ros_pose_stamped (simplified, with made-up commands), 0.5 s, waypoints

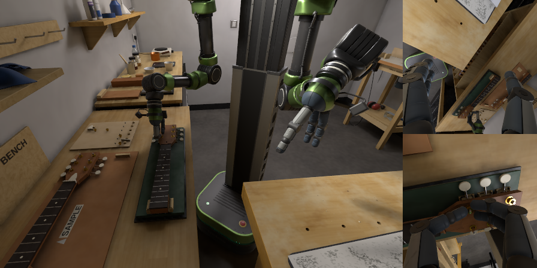R 392 -231 55, -11 -8 -99, -80 -59 13, 6, tips 0 -12 129, 12 9 129, -12 13 131. L 441 323 273, 27 -9 -96, 91 -31 29, 126, tips 0 75 145, 12 -74 147, -12 -74 147. Base. Camera 880 360 557, -67 -49 -56, -58 81 -2
right_pose: {position: {x: 0.3924, y: -0.2313, z: 0.0549}, orientation: {x: 0.891, y: -0.448, z: -0.032, w: 0.059}}
right_gripper: {position: 0.0064}
right_thumb: {thumb_x: 0.0000, thumb_y: -0.0122, thumb_z: 0.1290}
right_index: {index_x: 0.0115, index_y: 0.0093, index_z: 0.1294}
right_middle: {middle_x: -0.0115, middle_y: 0.0133, middle_z: 0.1314}
left_pose: {position: {x: 0.4408, y: 0.3235, z: 0.2734}, orientation: {x: 0.804, y: 0.577, z: 0.084, w: 0.119}}
left_gripper: {position: 0.1261}
left_thumb: {thumb_x: 0.0000, thumb_y: 0.0752, thumb_z: 0.1454}
left_index: {index_x: 0.0115, index_y: -0.0741, index_z: 0.1465}
left_middle: {middle_x: -0.0115, middle_y: -0.0741, middle_z: 0.1465}
base: {forward: 0.0000, left: 0.0000, turn_left: 0.000}

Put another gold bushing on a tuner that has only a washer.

right_pose: {position: {x: 0.3936, y: -0.2329, z: 0.0709}, orientation: {x: 0.891, y: -0.448, z: -0.032, w: 0.059}}
right_gripper: {position: 0.0128}
right_thumb: {thumb_x: 0.0000, thumb_y: -0.0158, thumb_z: 0.1290}
right_index: {index_x: 0.0115, index_y: 0.0143, index_z: 0.1304}
right_middle: {middle_x: -0.0115, middle_y: 0.0153, middle_z: 0.1304}
left_pose: {position: {x: 0.4402, y: 0.3242, z: 0.2734}, orientation: {x: 0.807, y: 0.574, z: 0.085, w: 0.113}}
base: {forward: 0.0001, left: -0.0001, turn_left: 0.001}
